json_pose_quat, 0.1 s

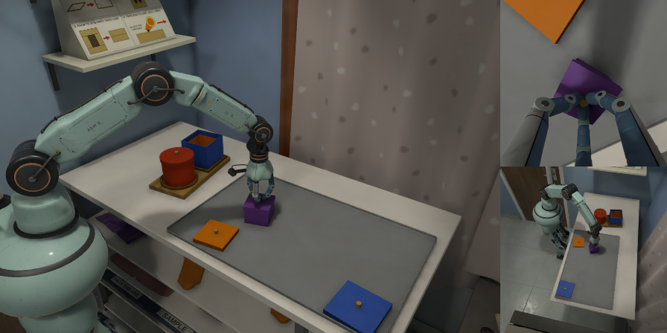R 516 -336 89, 0 -1 -100, 93 36 0, 8, tips 0 -12 146, 10 6 146, -10 6 146. Base. Camera -374 -996 862, 68 53 -51, 61 -79 -2
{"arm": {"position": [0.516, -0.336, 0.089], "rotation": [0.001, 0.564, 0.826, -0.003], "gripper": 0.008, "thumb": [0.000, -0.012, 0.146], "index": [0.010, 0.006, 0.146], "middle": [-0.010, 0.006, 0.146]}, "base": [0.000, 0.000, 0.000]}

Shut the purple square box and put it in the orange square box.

{"arm": {"position": [0.516, -0.336, 0.096], "rotation": [0.000, 0.564, 0.826, -0.003], "gripper": 0.000, "thumb": [0.000, 0.000, 0.140], "index": [-0.004, -0.002, 0.137], "middle": [0.004, -0.002, 0.137]}}
